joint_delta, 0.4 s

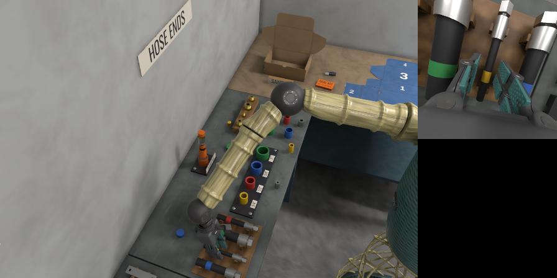R joints 103 -1 46 73 -44 -61 58, 755 143 36, -26 4 -96, 15 99 0, 37. Torso joints 713. Base. Camera 555 838 1388, 20 -66 -72, -97 -25 -4

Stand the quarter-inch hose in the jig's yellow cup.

R497499498498500502499463 B500500500
